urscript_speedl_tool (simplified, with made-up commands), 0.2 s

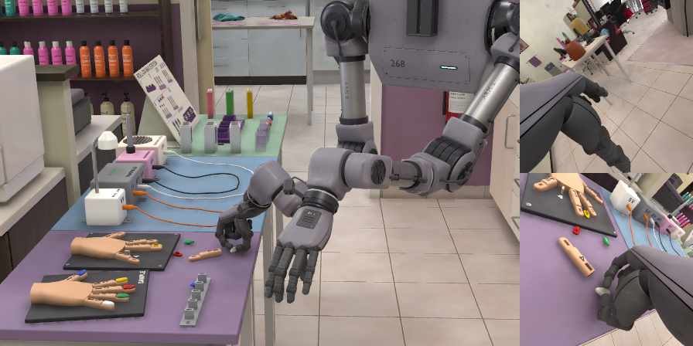R -77 735 1731, -1 100 0, -73 -1 68, 2, tips 16 34 108, 22 56 109, 5 44 70, -11 40 62, -27 38 56. L 38 600 1258, -11 99 -9, 48 14 87, 96, tips 15 12 123, 26 -105 124, 5 -106 125, -16 -106 122, -40 -102 103. Base. Camera 739, -1 30 95, 100 2 0

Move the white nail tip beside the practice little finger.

right: speedl(in_tool([0.000, 0.000, -0.003, 0.00, 0.00, 0.00]), a=5)
right: rq_move(255)
right: set_thumb([0.000, 0.000, 0.000])
right: set_index([0.000, -0.009, -0.002])
right: set_middle([0.000, 0.000, -0.010])
right: set_ring([0.000, 0.003, -0.009])
right: set_little([0.000, 0.000, -0.006])
left: speedl(in_tool([0.000, 0.000, 0.000, 0.00, 0.00, 0.00]), a=5)
left: rq_move(0)
left: set_thumb([0.000, 0.000, 0.000])
left: set_index([0.000, 0.000, 0.000])
left: set_middle([0.000, 0.000, 0.000])
left: set_ring([0.000, 0.000, 0.000])
left: set_little([0.000, 0.000, 0.000])
set_base([0.000, 0.000, 0.00])
